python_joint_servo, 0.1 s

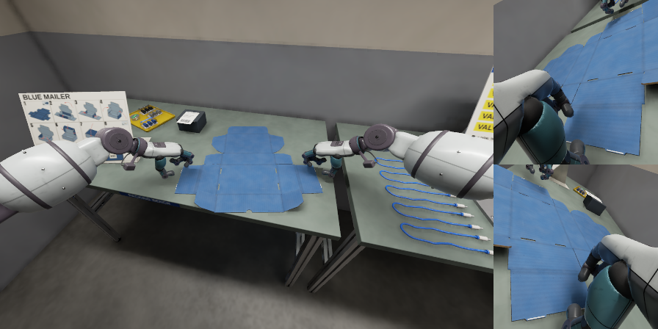R joints 86 64 -75 97 102 -42 -36, 730 -285 37, 6 13 -99, 56 82 14, 25, tips 24 26 133, 25 90 135, 8 54 93. L joints 70 60 -54 100 89 -48 -29, 728 270 39, 9 -12 -99, -58 80 -15, 26, tips 24 -26 133, 25 -90 135, 8 -54 93. Torso joints 469. Base. Camera 204 0 583, 72 0 -70, 0 -100 0
right.servo_j([1.504, 1.109, -1.310, 1.688, 1.788, -0.728, -0.628])
right.gripper.move(0.025)
right.move_thumb(0.024, 0.026, 0.133)
right.move_index(0.025, 0.090, 0.135)
right.move_middle(0.008, 0.054, 0.093)
left.servo_j([1.224, 1.048, -0.938, 1.737, 1.560, -0.840, -0.504])
left.gripper.move(0.026)
left.move_thumb(0.024, -0.026, 0.133)
left.move_index(0.025, -0.090, 0.135)
left.move_middle(0.008, -0.054, 0.093)
torso.move(0.469)
base.move(0.000, 0.000, 0.000)

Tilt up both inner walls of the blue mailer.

right.servo_j([1.469, 1.098, -1.310, 1.663, 1.778, -0.698, -0.656])
right.move_thumb(0.024, 0.027, 0.133)
right.move_index(0.024, 0.090, 0.135)
left.servo_j([1.197, 1.035, -0.941, 1.711, 1.552, -0.816, -0.534])
left.move_index(0.024, -0.089, 0.135)
left.move_middle(0.008, -0.055, 0.093)
